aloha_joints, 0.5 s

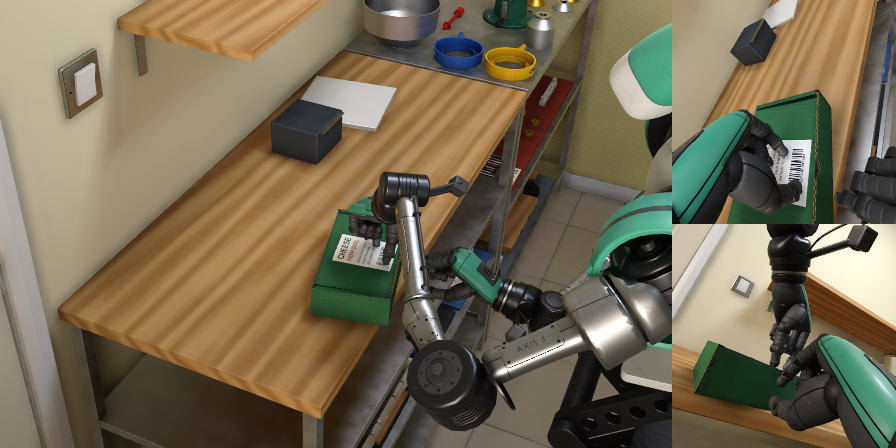R joints 16 23 -71 111 -83 -73 103, 423 20 877, 88 11 -46, 48 -16 86, 5, tips 15 33 124, 15 61 126, 7 43 74, -10 40 66, -21 39 60. L joints 58 32 -56 107 52 -71 14, 498 7 913, 1 -1 -100, -69 72 -1, 19, tips 15 -23 124, 15 -70 125, 7 -43 74, -10 -40 66, -21 -39 60. Torso joints 249. Base. Camera 60 1159 1863, 33 -73 -59, -90 -43 2
[1.019, 0.567, -0.984, 1.874, 0.912, -1.246, 0.252, 0.19, 0.015, -0.023, 0.124, 0.015, -0.070, 0.125, 0.007, -0.043, 0.074, -0.010, -0.040, 0.066, -0.021, -0.039, 0.060, 0.276, 0.408, -1.244, 1.939, -1.443, -1.272, 1.790, 0.05, 0.015, 0.033, 0.124, 0.015, 0.061, 0.126, 0.007, 0.043, 0.074, -0.010, 0.040, 0.066, -0.021, 0.039, 0.060, 0.249, 0.000, 0.000, 0.000]

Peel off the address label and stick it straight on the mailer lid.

[1.094, 0.587, -0.916, 1.909, 1.003, -1.356, 0.255, 0.57, 0.015, 0.003, 0.124, 0.015, -0.097, 0.125, 0.006, -0.043, 0.075, -0.010, -0.040, 0.066, -0.021, -0.039, 0.060, 0.302, 0.380, -1.222, 1.897, -1.420, -1.248, 1.797, 0.05, 0.015, 0.033, 0.124, 0.016, 0.061, 0.126, 0.006, 0.044, 0.074, -0.010, 0.040, 0.066, -0.021, 0.039, 0.059, 0.249, 0.000, 0.000, 0.000]
